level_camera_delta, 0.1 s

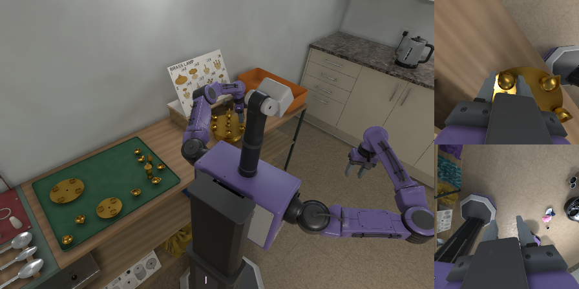R 618 803 735, 0 100 0, 98 0 -20, 42. L 189 930 1290, 23 97 -2, -14 1 -99, 46. Base. Camera 1832, 3 67 74, 100 -4 0

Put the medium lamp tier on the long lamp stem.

R500500500 L500489500500500500500 B500500500
